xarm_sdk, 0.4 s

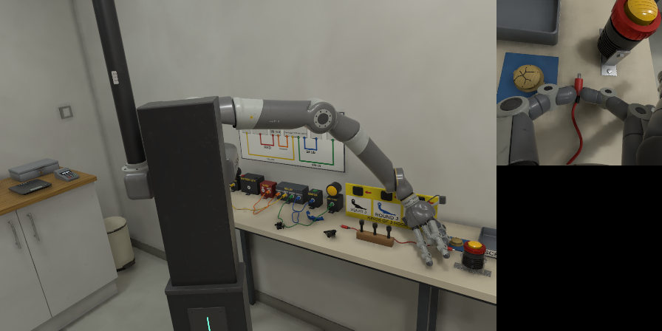R 99 -786 26, -47 -49 -74, -81 58 12, 4, tips 0 -16 158, 30 114 165, 0 12 160, -30 114 166. Base. Camera -985 -242 733, 95 9 -31, 6 -99 -10
arm.set_servo_cartesian([98.6, -785.8, 26.1, 170.5, -41.7, -119.3])
arm.set_gripper_position(24)
arm.move_thumb(0.0, -16.2, 158.1)
arm.move_index(30.3, 114.1, 165.0)
arm.move_middle(0.0, 11.5, 159.8)
arm.move_ring(-30.3, 114.3, 165.8)
base.move(0.0, 0.0, 0.0)

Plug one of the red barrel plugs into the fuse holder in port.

arm.set_servo_cartesian([126.3, -762.1, 112.3, 170.4, -41.6, -119.3])
arm.set_gripper_position(0)
arm.move_thumb(0.0, 0.0, 148.4)
arm.move_index(30.3, 100.7, 173.3)
arm.move_middle(0.0, -11.5, 144.8)
arm.move_ring(-30.3, 107.8, 170.0)
